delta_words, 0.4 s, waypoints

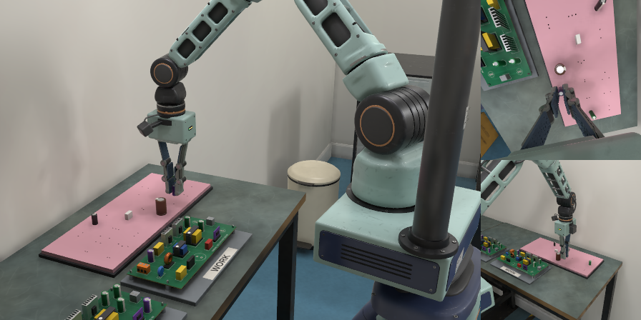R -158 574 1208, -1 100 1, -92 -1 40, 11. Base. Camera 630, 0 39 92, 100 0 0

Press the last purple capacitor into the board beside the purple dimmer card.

R right 82 up 7 near 97 tipaway 0 close 11
